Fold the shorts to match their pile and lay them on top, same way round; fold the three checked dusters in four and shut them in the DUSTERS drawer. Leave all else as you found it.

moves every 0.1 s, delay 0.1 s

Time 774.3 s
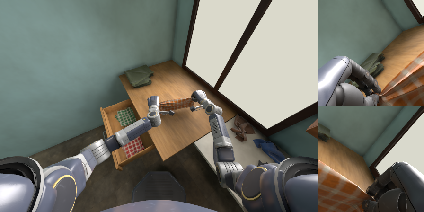C552 R566655383490584553485446583000t516540624i520553626m502548625r487547622l472549609e576634257 L497656371496585553506553416000t515460623i525449625m506448624r490457556l478459551e435627275 E500552

R496499514507500501500 L496499515507500500500
R497499514507500501500 L497500514507500500500
R498499511506500501500 L498500511506500500500
R499500507504500501500 L498499507504500500500
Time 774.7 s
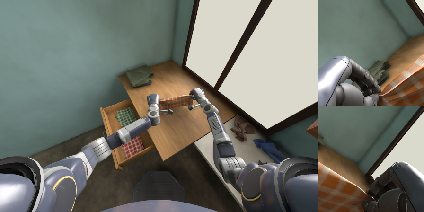C552 R565655391489578561486438577000t516540624i520553626m502548625r487547622l472549609e579632261 L496656378496579562505562422000t515460623i524449625m506448624r490457556l478459551e436626277 E500552

R499500503 L498499503
L499499500501500500500
hold
R499498499
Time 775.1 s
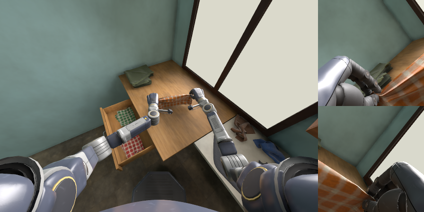C552 R565656392489577563486436575000t516540624i520553626m502548625r487547622l472549609e582630263 L495656380496577564505564423000t515460623i524449625m506448624r490457556l478459551e436626278 E500552

hold
hold
hold
hold
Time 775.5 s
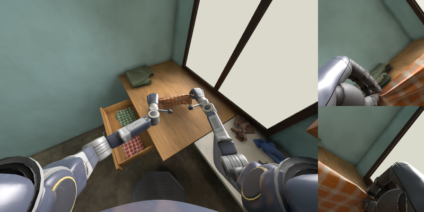C552 R565656392488577563486436575000t516540624i520553626m502548625r487547622l472549609e582630263 L495656380496577564505564423000t515460623i524449625m506448624r490457556l478459551e436626278 E500552

hold
hold
hold
hold
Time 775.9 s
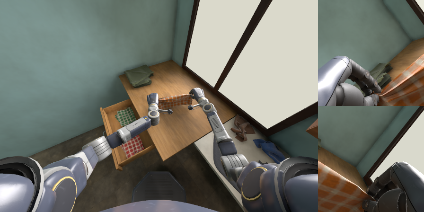C552 R565655392488577563486436575000t516540624i520553626m502548625r487547622l472549609e582630263 L495656380496577564505564423000t515460623i524449625m506448624r490457556l478459551e436626278 E500552

hold
hold
hold
hold
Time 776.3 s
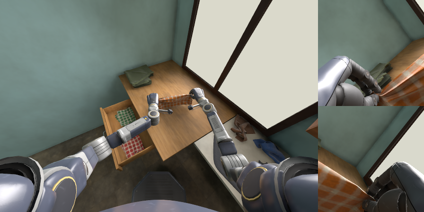C552 R565656392488577563486436575000t516540624i520553626m502548625r487547622l472549609e582630263 L495656380496577564505564423000t515460623i524449625m506448624r490457556l478459551e436626278 E500552

hold
hold
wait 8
R500501496501501500500 L500502497
R500504494 L500504494501500500500
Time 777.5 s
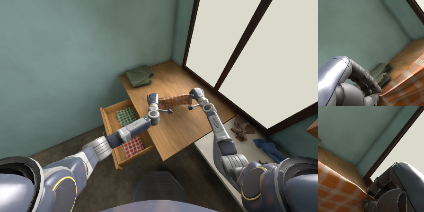C552 R565656392489576564487435575000t516540624i520553626m502548625r487547622l472549609e582630263 L495656380496577564505564423000t515460623i524449625m506448624r490457556l478459551e436626278 E500552

R500507491502500500500 L500507491502500500500
R501509489 L501510489502500500500
R502510487502500500500 L501511487502500501500
R502509486 L501510486
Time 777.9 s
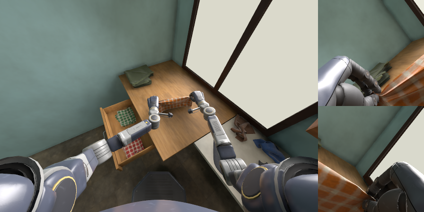C552 R565660389489575565487434574000t516540624i520553626m502548625r487547622l472549609e580632260 L496660376496575566505566425000t515460623i524449625m506448624r490457556l478459551e436627275 E500552

R501509483 L502509483501500500500e499504493
R502508480 L503508481
R503507479 L503508480
R503508479 L503508479
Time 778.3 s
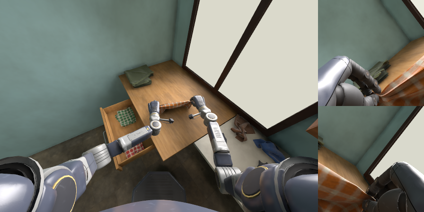C552 R566664381489574566487433573000t516540624i520553626m502548625r487547622l472549609e574635253 L497664369495574567505567426000t515460623i524449625m506448624r490457556l478459551e436630271 E500552

R503508480 L502509479
R503508480 L502508480
R503508480 L503508480
R502509480 L503509480
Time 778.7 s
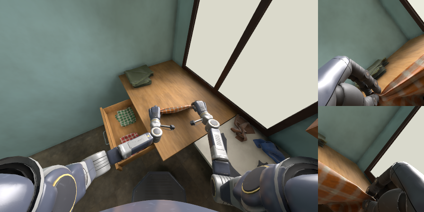C552 R568668372489574566487433573000t516540624i520553626m502548625r487547622l472549609e568638245 L499668360495574567505567426000t515460623i524449625m506448624r490457556l478459551e436633265 E500552

R502509480 L503509480499500500500
R503509480499500500500 L503509480
R503509481 L502509480499500500500
R503509481498499500500 L502509480e501502490
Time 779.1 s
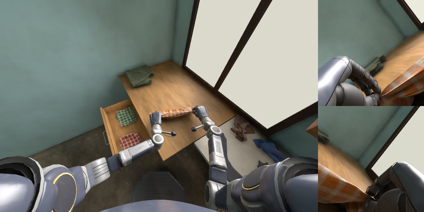C552 R570672364489575566487434574000t516540624i520553626m502548625r487547622l472549609e561639239 L500672352495575566505566425000t515460623i524449625m506448624r490457556l478459551e437635258 E500552

R503509480 L503509481499500500500e501502491
R503509481499500500500 L503510481498500500500
R502509482 L502510481
R502509482499500500500 L502509482499500500500
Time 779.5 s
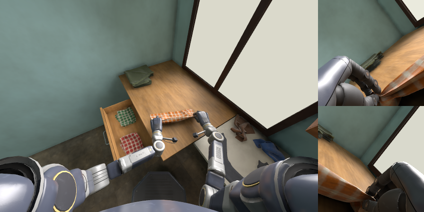C552 R571676356489576564487435575000t516540624i520553626m502548625r487547622l472549609e555639235 L502677343496577564505564424000t515460623i524449625m506448624r490457556l478459551e438637253 E500552

R502509484498500500500 L502508484499500500500
R503507487 L502508486499500500500
R501507487499500500500 L501507487499500500500
R502508487499500499500 L501507487
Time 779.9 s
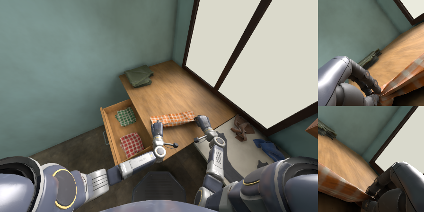C552 R572680349489577563487436576000t516540624i520553626m502548625r487547622l472549609e550638233 L503681337496577563505563423000t515460623i524449625m506448624r490457556l478459551e439637248 E500552

R502507487499500499500 L502507487499500500500
R502507487499500500500 L502507487498500500500
R501506489499500500500 L501506489
R501504492499500500500 L500504492
